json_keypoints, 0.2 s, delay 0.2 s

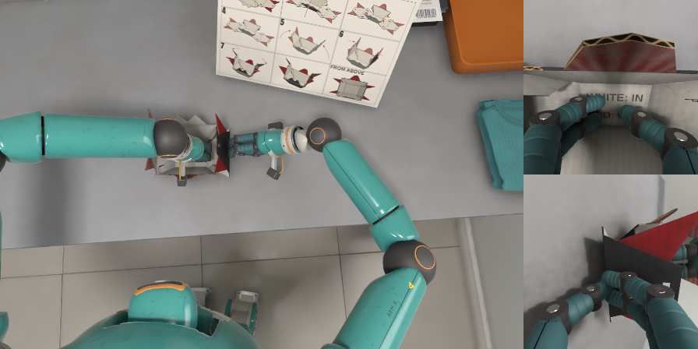R 492 -62 859, -5 83 -55, -4 55 84, 0, tips 0 -7 145, 12 -1 144, -12 1 144. L 479 39 840, 14 0 -99, -6 100 -1, 17, tips 0 19 146, 12 -14 146, -12 -17 146. Base. Camera 242 -149 1772, 21 2 -98, 8 -100 0
{"right": {"points": [498.2, -162.0, 925.4, 492.4, -67.4, 851.1, 491.7, -56.4, 867.8], "thumb": [0.0, -6.7, 144.9], "index": [11.5, -1.1, 144.0], "middle": [-11.5, 0.6, 144.0]}, "left": {"points": [462.1, 39.6, 958.3, 478.1, 57.9, 839.4, 480.2, 21.0, 839.7], "thumb": [0.0, 18.5, 145.7], "index": [11.5, -14.1, 145.8], "middle": [-11.5, -16.9, 146.4]}, "base": [0.0, 0.0, 0.000]}

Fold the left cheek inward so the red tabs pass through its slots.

{"right": {"points": [498.1, -146.7, 931.8, 492.4, -51.8, 857.9, 491.7, -40.9, 874.7], "thumb": [0.0, 15.3, 132.2], "index": [11.5, -12.1, 137.7], "middle": [-11.5, -11.4, 138.0]}, "left": {"points": [461.0, 40.6, 944.8, 476.3, 61.8, 825.7, 478.6, 18.8, 826.1], "thumb": [0.0, 17.9, 146.5], "index": [11.5, -27.6, 150.8], "middle": [-11.5, -17.1, 146.3]}, "base": [0.0, 0.2, 0.001]}
